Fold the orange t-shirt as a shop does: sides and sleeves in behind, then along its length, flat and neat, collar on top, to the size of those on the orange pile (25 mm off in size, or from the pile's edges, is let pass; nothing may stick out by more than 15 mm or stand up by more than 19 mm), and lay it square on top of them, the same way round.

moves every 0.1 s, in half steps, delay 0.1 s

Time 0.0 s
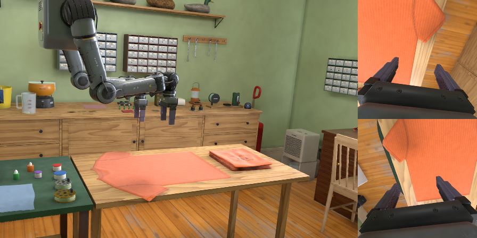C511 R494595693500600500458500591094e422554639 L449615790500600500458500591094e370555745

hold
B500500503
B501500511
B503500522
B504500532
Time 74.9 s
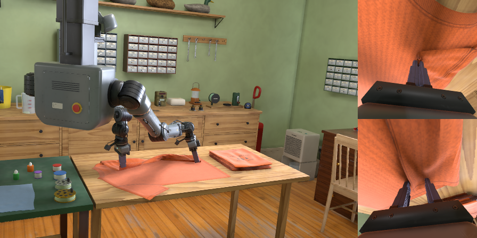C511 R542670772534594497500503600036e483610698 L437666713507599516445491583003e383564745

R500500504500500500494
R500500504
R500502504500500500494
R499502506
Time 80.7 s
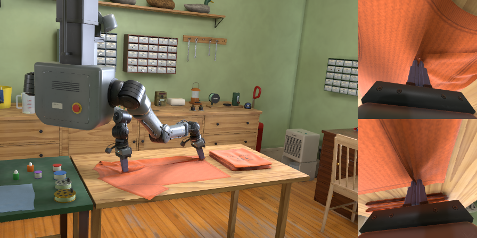C511 R551668781536592517458499591003e485611696 L442669704515599504445505583003e380572746

hold
R502500496500500500510 L500500500500500500510
R502500495500500500512 L500500500500500500513
R503502493 L500498500
R503502493500500500516 L500498500500498500519
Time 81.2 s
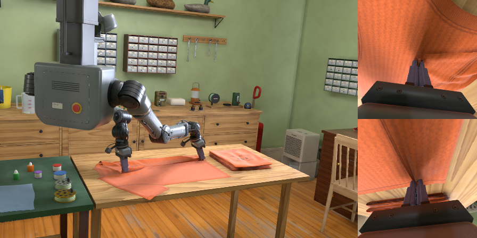C511 R551669780536592517458499591014e486612695 L442669704515599504445505583012e380572746

R502502495
R502502495500500500507 L500500500500500500508
R503502493 L500498500
R503502493 L500498500500500500508
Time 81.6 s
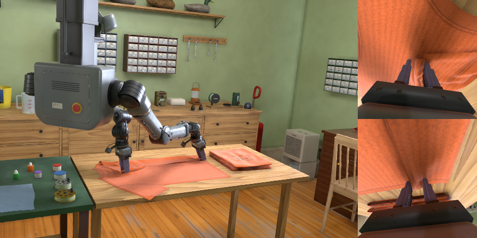C511 R551669779536592517458499591030e486613694 L442668704515599504445505583033e380572746

R505502489
R507502484 L500496500500500500505
R508502482 L499482502
R508502482 L498470504500500500505
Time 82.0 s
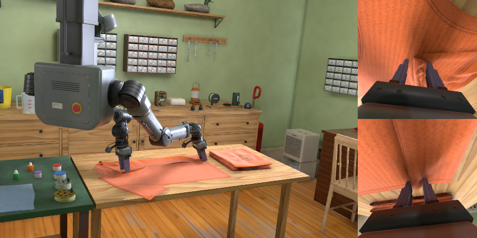C511 R553669776536592517458499591030e486615692 L442667704515599504445505583046e380572746

R509502480 L498464505
R510500478 L498462505500500500505
R512500475 L498462505
R512500475 L498464505500500500505
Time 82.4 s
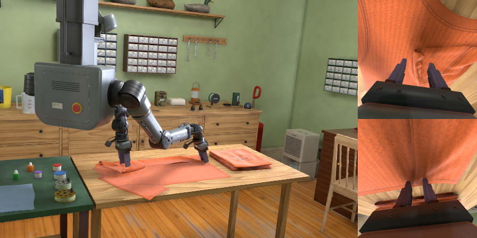C511 R555670771536592517458499591030e486617688 L441659705515599504445505583056e379567747

R511500476 L499462506e494468508
R511496476498500499505 L498464505
R509480471 L494472513
R507462466500500500510 L490482522500500500505
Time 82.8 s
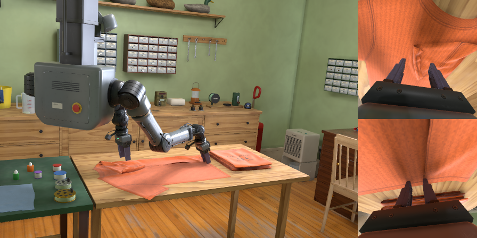C511 R557669766536592516458500591030e487620684 L441651707515599504445505583061e377562749

R506454463 L488484525
R506452463499500502505 L488482525
R504452462 L488482525
R506454463500500500505 L488484527500500500505
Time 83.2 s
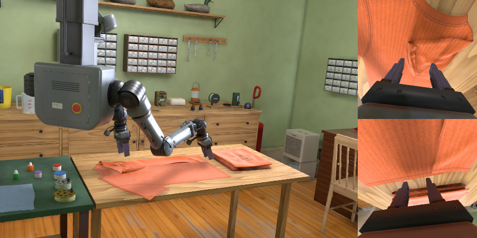C511 R559658758535592517458500591045e489623677 L438647712515599504445505583066e373559751

R506454463 L487484525
R505456465 L489486524
R503474479 L495492515
hold
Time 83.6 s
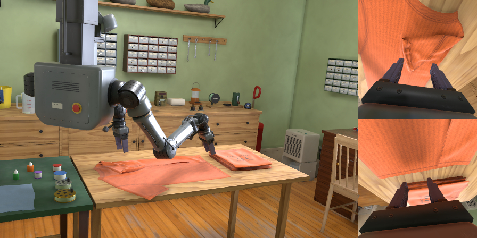C511 R560648750536592517458500591050e493624671 L435644718516599504445505583071e367556754

R500500500
hold
hold
hold
L499516497497500503488
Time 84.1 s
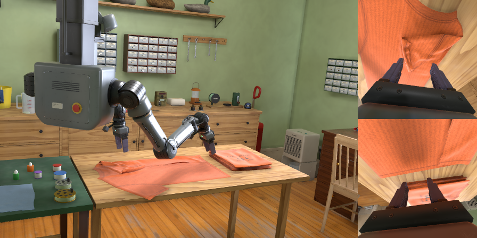C511 R560648750536592517458500591050e494624670 L435644718515599504445505583071e367556754

L500532496495498506477
L502538496495496506500
L502536496494496504466
L500536496494498504500
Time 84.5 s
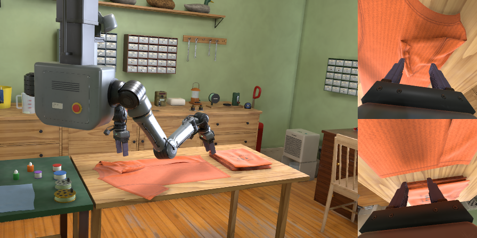C511 R560648750536592517458500591050e494624670 L436650717512599501443506582058e368560753

L501536498495498506475
L502538496495496506500
L502538496494496504488e510518493
L502536496494498504500
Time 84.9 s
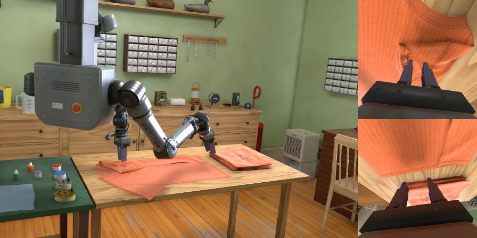C511 R560648750536592517458500591050e494624670 L436659716507600496441507580019e370566752

L501534498496498505500
L501532498497498503500
L499528497
L498526499
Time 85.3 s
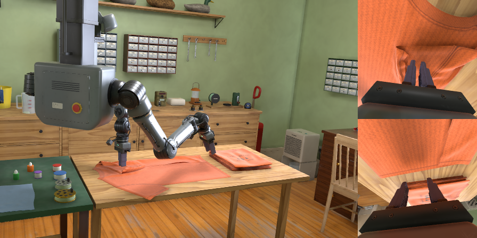C511 R560648750536592517458500591050e494624670 L436666716505600493439508579014e372570751

L500526500
L502518501
L500510500
L500506500
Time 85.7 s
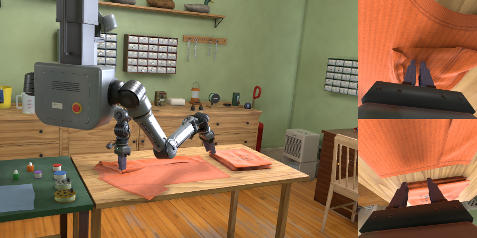C511 R560648750536592517458500591050e494624670 L436671716505600493439508579014e372573750

L500506500500500500510
L502504496
L505502494500500500519
L506502492
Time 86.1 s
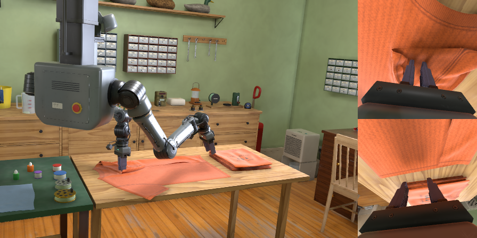C511 R560648750536592517458500591050e494624670 L436672715505600493439509579026e372574749

L505502494502500501510
L507500490500500500500
L507502490500500500509
L507502490
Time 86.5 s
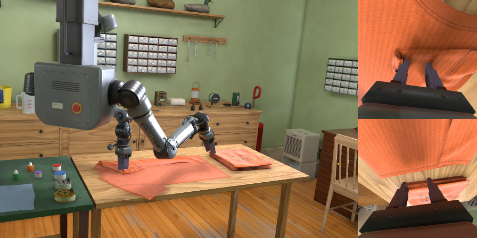C511 R560648750536592517458500591050e494624670 L438671713505600494439508579049e374574748

L504502491500500500509
L507500490
L506502492498500499509
L507502490
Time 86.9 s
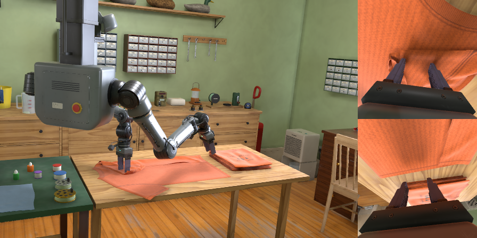C511 R560648750536592517458500591050e494624670 L439671712504600494439508579067e376574747

L506500492500500500510
L507502490
L506502492500500500509
L506500492
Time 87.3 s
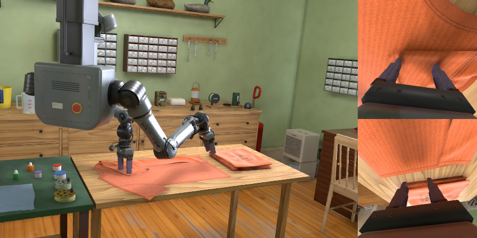C511 R560648750536592517458500591050e494624670 L441671710504600494439507579086e378575746

L504502491498500499500
hold
L502498496
L501486498
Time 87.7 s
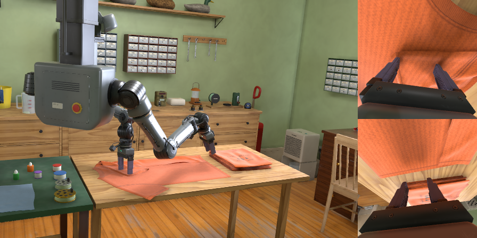C511 R560648750536592517458500591050e494624670 L441671709504600494439507579089e379575746

L501474498e500482504
L502468501e499476506
L502468501
L500480500
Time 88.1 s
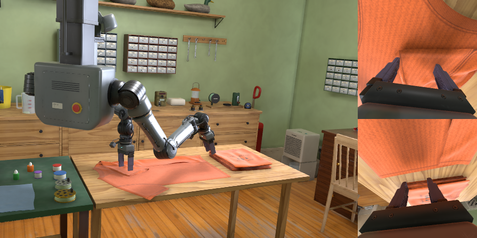C511 R560648750536592517458500591050e494624670 L442665708505600493440508579089e379572746

hold
hold
L509496515500500500489
L516492532500500500472
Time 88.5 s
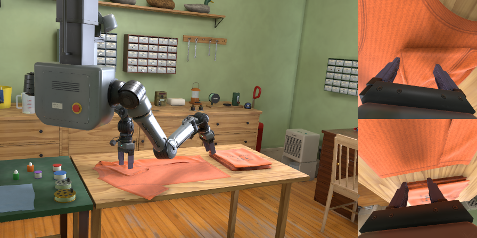C511 R560648750536592517458500591050e494624670 L442664709505600493440508579089e379570747

L521490545
L524490553500500500460
L529488557500500500460
L531488558500500500460
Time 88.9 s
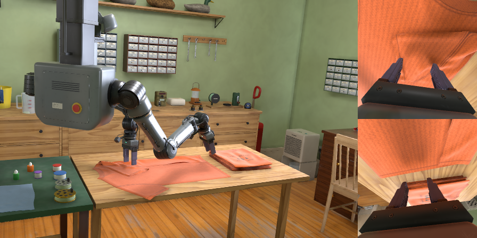C511 R560648750536592517458500591050e494624670 L447661719505600493439508579066e379568747

L529488557502500501467e514480493
L528488555503498499470e514480493
L523490546
L518494537500500500500
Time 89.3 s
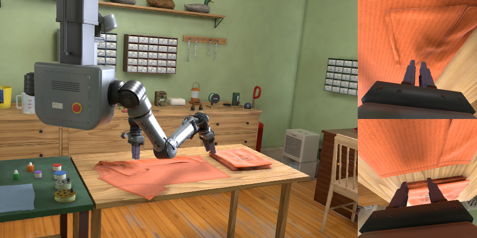C511 R560648750536592517458500591050e494624670 L453659731505600494439508579014e382564746

L511496520
hold
hold
hold
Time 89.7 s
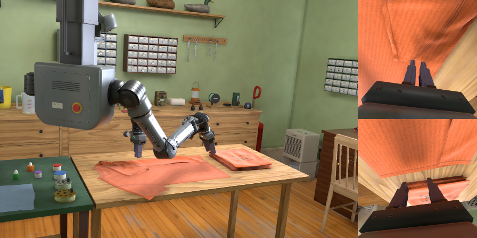C511 R560648750536592517458500591050e494624670 L455658735504600494439508579014e383564745

R487488494 L500480500500500500511
R473476488 L500458500500500500527
R465470484 L499446502e495462506
R462468483500500500503 L500442500500500500538e498446505
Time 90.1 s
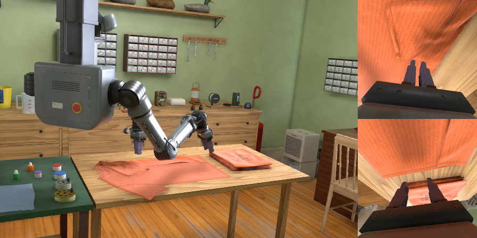C511 R556645748536592517458500591050e494625668 L455652735505600494439508579014e383561746

R464468483 L500444500e497448503
R472472485 L500454500e498464499
R482486492 L500474500
hold
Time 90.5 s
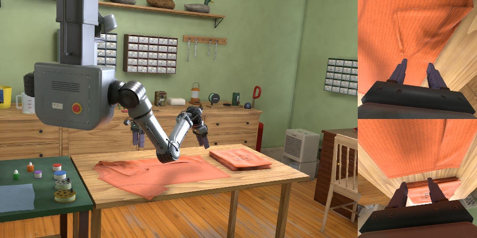C511 R549638744536592517458500591053e498625662 L455641735505600494439508579052e382551746

hold
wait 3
B500500499
B500502495
B500504488
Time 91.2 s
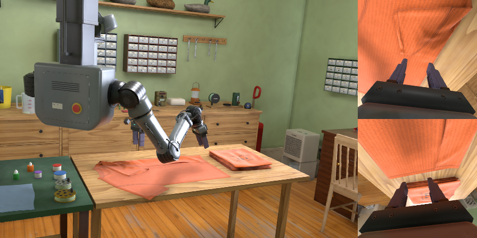C511 R548638744536592517458500591053e498625662 L455640735505600494439508579052e382550746

L498500499 B500505482
B500507476
B500509470
R500500500 B500510464
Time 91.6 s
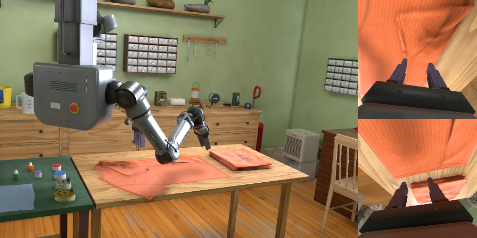C511 R551638737536592515463500593053e496625657 L457640732504600494443508582052e385550747

B501512459
B501513454
B500515449
B500516445
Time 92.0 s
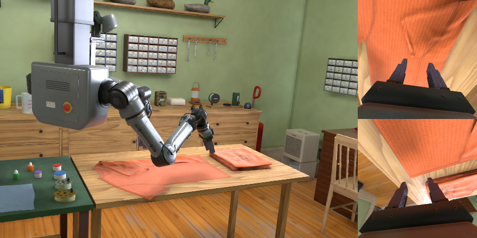C511 R556638718538592510475499597053e492625646 L463640725503600493454508589052e393550749

B501517440
B501518435
B501520432
B501521429
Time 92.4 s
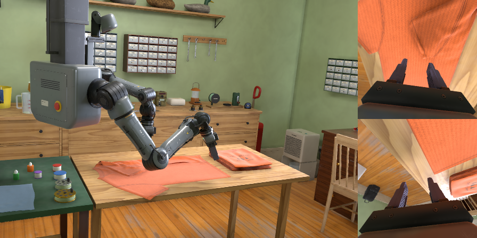C511 R559638689539592503493499600053e482625630 L469640714502600493471508595052e404550750

B501522426
B502522423
B502523421
B501523419
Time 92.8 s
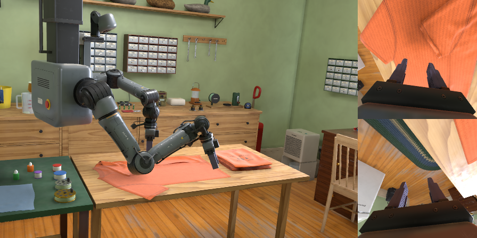C511 R555638653539592494516499599053e467625614 L473640698500600492494508600052e418550748

B501523417
B502524417
B502524417
B502524417
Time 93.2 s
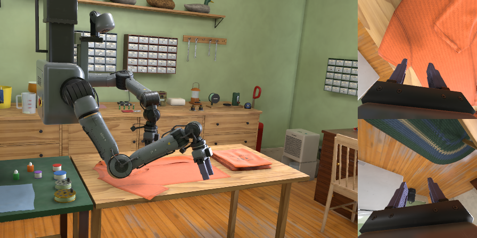C511 R542638616536592485540499592053e446625600 L473640680498600493519508598052e433550742

B501524418
B501524419
B501523420
B502522421
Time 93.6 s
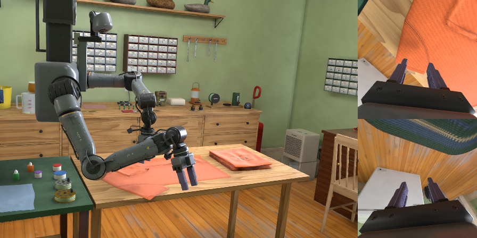C511 R519638583531592476562499578053e423625592 L469640663496600493543508590052e446550733

B502522424
B501521427
B501520430
B501519434
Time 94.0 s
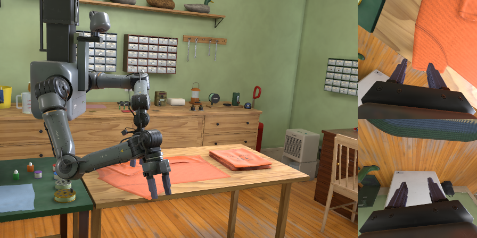C511 R491638559525592469579499561053e399625590 L461640648495600494563508577052e456550721

B501518437
B501517441
B501516446
B500514451
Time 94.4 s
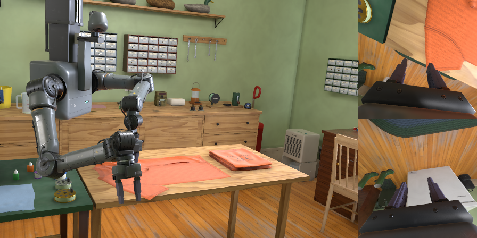C511 R464638544518592465589499545053e380625592 L452640637494600495577508563052e461550711

B500513455
B500511461
B500509467
B500508473
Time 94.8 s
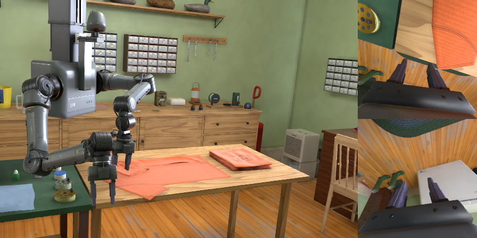C511 R443638537513592463595499532053e367625597 L445640631493600496585508552052e464550702

B500507478
B500505484
B500503490
hold
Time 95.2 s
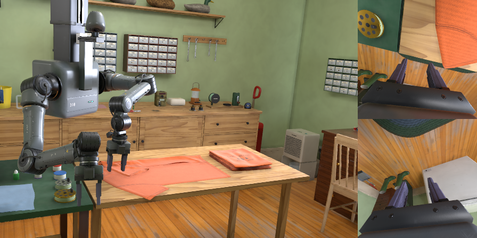C511 R433638535510592462597499525053e361625599 L441640628493600497589508545052e465550698

hold
hold
E506500
E523500
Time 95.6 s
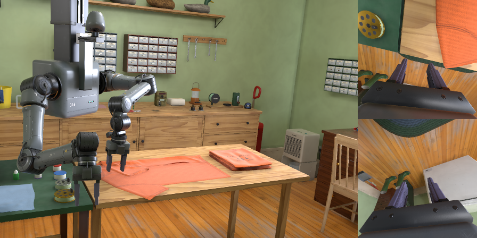C511 R432638534510592462597500524053e360625600 L440640628493600497589508545052e465550698

E548500
E578500
E606500
E629500
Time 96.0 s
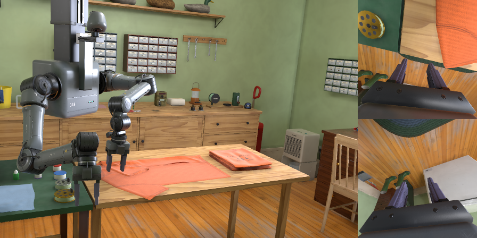C511 R432638534510592462597500524053e360625600 L440640628493600497589508545052e465550698

E647500
E659500
E663500
E660500
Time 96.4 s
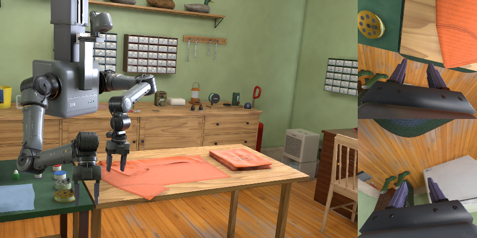C511 R432638534510592462597500524053e360625600 L440640628493600497589508545052e465550698

E649500
E632500
E608500
E580500
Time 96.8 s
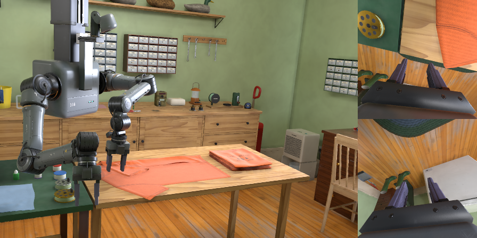C511 R432638534510592462597500524053e360625600 L440640628493600497589508545052e465550698

E549500
hold
hold
hold
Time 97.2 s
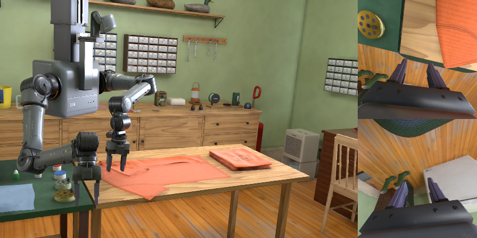C511 R432638534510592462597500524053e360625600 L440640628493600497589508545052e465550698

hold
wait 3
L499500497
L498498490497502503500
L494494480491504505500e505512504
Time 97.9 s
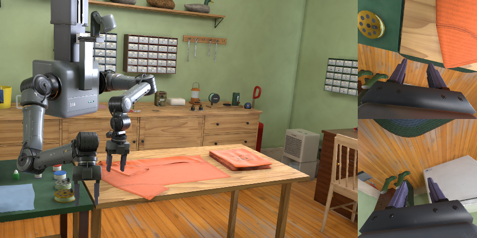C511 R432638534510592462597500524053e360625600 L440640628493600497589508545052e465550698

L492490470486506507500e509522509
L490488458483506510500e512528508
L492484448477506512500e513534510
L500478441473506512500e513544515
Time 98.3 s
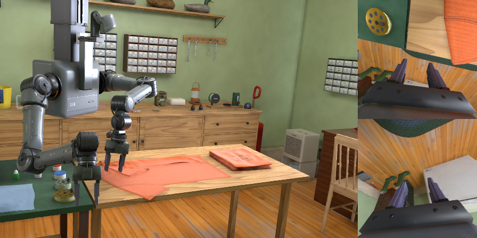C511 R432638534510592462597500524053e360625600 L439638621487598487590517540052e466555699

L513472438468506512500e516550523
L527472435466502511500e515556526
L547474438465498509500e512564527
L568476445464494506500e512570536
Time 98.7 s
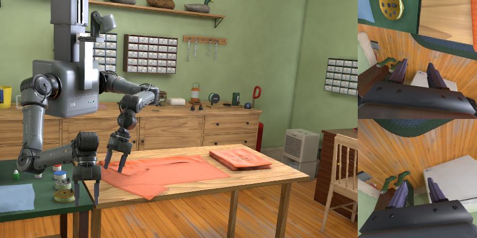C511 R432638534510592462597500524053e360625600 L441633607478591466589533531052e469565703

L591486458465488504500e511574540
L616502475469484501500e508576545
L640520497475478498500e502578549
L659540521481472494500e498582554
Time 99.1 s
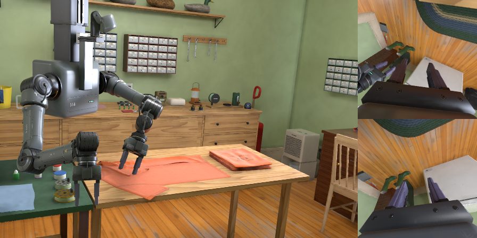C511 R432638534510592462597500524053e360625600 L461630598479579443586543528052e471581711

L679558545487466490500e494578558
L705568572492456483500e493572560
L734564600499444478500e493560560
L758554633507430475500e495546555
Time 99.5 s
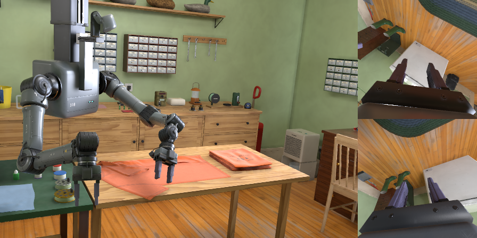C511 R432638534510592462597500524053e360625600 L501641608501573432580540545052e470597723

L749534658513424475500e497532547
L719514672518424480500e501520538
L679504678519426487500e502510529
L638502680518432495500e505506524
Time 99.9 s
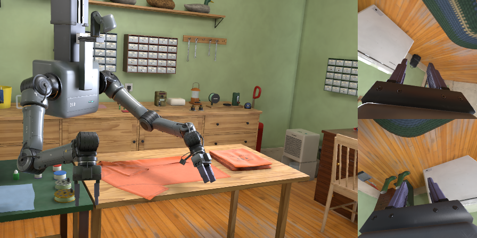C511 R432638534510592462597500524053e360625600 L554650641546575453549523584052e470604733

L604502678517436501500e504504521
L573504671515440507500e505502518
L546506656513444510500e504500515
L526510639511450514500e503496512
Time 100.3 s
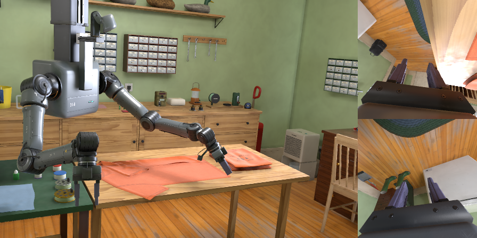C511 R432638534510592462597500524053e360625600 L578652681559580489504511599052e471605738

L508512620507458514500e508500512
L499510600505464513500e504498511
L493510580503470512500e504496506
L491506559501476512500e503496503
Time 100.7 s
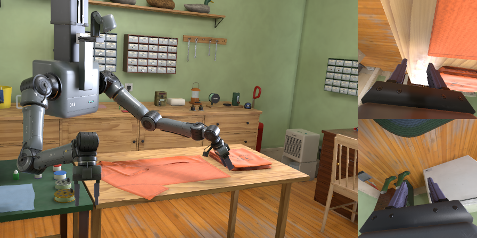C511 R432638534510592462597500524053e360625600 L580655709549587512471503596052e471605741

L490504542500482509500e503498503
L494502524500488504500e502498501
L498500510
hold
